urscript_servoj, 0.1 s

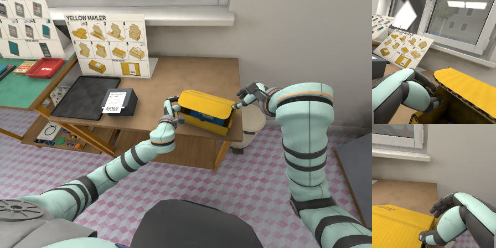R joints 45 13 -16 128 59 -127 117, 515 -47 894, 15 59 -80, 95 -30 -5, 40, tips 12 13 104, 18 66 106, 3 66 106. L joints 22 29 -33 119 -19 -71 154, 555 150 800, 80 -49 -36, -57 -81 -16, 0, tips 15 -33 103, 19 -46 106, 3 -43 106. Torso joints 149. Base. Head 14 45. Camera 199 20 1243, 49 17 -86, 24 -97 -6
servoj([0.7830, 0.2276, -0.2866, 2.2295, 1.0329, -2.2145, 2.0367]) # right
rq_move(127) # right
set_thumb([0.012, 0.013, 0.104]) # right
set_index([0.018, 0.066, 0.106]) # right
set_middle([0.003, 0.066, 0.106]) # right
servoj([0.3781, 0.5129, -0.5782, 2.0773, -0.3375, -1.2348, 2.6842]) # left
rq_move(255) # left
set_thumb([0.015, -0.033, 0.103]) # left
set_index([0.019, -0.046, 0.106]) # left
set_middle([0.003, -0.043, 0.106]) # left
set_torso([0.149])
set_base([0.000, 0.000, 0.0000])
set_head([0.2488, 0.7817])

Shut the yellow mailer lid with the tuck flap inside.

servoj([0.9358, 0.2217, -0.3419, 2.0842, 1.2060, -2.2973, 2.1047]) # right
servoj([0.3787, 0.5171, -0.5779, 2.0803, -0.3320, -1.2318, 2.6816]) # left
set_thumb([0.013, -0.050, 0.096]) # left
set_index([0.017, -0.034, 0.100]) # left
set_middle([0.004, -0.037, 0.103]) # left
set_base([0.000, 0.000, -0.0001])
set_head([0.2463, 0.7817])
